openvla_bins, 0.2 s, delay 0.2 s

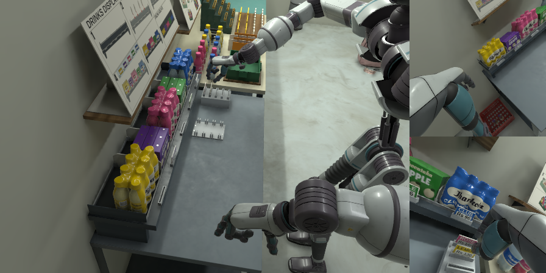R 42 -321 1772, -37 66 65, -87 -49 0, 5, tips 21 39 153, 24 76 155, 9 55 93. L 103 262 813, -5 75 66, 95 24 -21, 85, tips 21 14 152, 22 -130 152, 9 -54 93. Base. Camera 1089, 5 -74 -67

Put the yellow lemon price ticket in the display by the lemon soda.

128 128 128 128 128 128 11 128 128 128 128 128 128 128 128 128 128 128 128 128 128 128 183 128 128 128 128 128 128 128 128 128 128 128 128
